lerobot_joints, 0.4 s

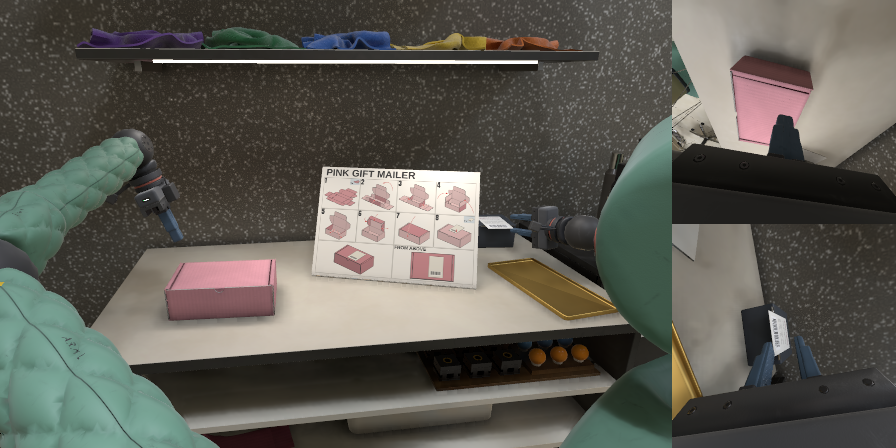R joints 112 87 -115 105 -160 18 -18, 836 -655 102, 98 3 -18, 18 0 98, 30. L joints 104 32 -94 58 118 -96 -81, 980 248 161, -12 -32 -94, 94 -34 0, 0. Torso joints 461. Base. Camera -30 325 505, 86 -41 -32, -43 -90 0
{"right_j1.pos": 111.7, "right_j2.pos": 86.5, "right_j3.pos": -115.3, "right_j4.pos": 105.3, "right_j5.pos": -159.8, "right_j6.pos": 17.7, "right_j7.pos": -17.9, "right_grip.pos": 27, "left_j1.pos": 103.9, "left_j2.pos": 32.2, "left_j3.pos": -94.4, "left_j4.pos": 57.8, "left_j5.pos": 118.5, "left_j6.pos": -95.9, "left_j7.pos": -81.4, "left_grip.pos": 0, "t1.pos": 461.3, "forward.pos": 0.0, "left.pos": 0.0, "turn_left.pos": 0.0}

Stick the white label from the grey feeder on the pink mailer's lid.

{"right_j1.pos": 107.3, "right_j2.pos": 85.8, "right_j3.pos": -112.2, "right_j4.pos": 104.5, "right_j5.pos": -163.4, "right_j6.pos": 17.5, "right_j7.pos": -14.3, "right_grip.pos": 27, "left_j1.pos": 103.9, "left_j2.pos": 32.2, "left_j3.pos": -94.5, "left_j4.pos": 57.9, "left_j5.pos": 118.5, "left_j6.pos": -95.9, "left_j7.pos": -81.4, "left_grip.pos": 0, "t1.pos": 461.9, "forward.pos": 0.0, "left.pos": 0.0, "turn_left.pos": 0.0}
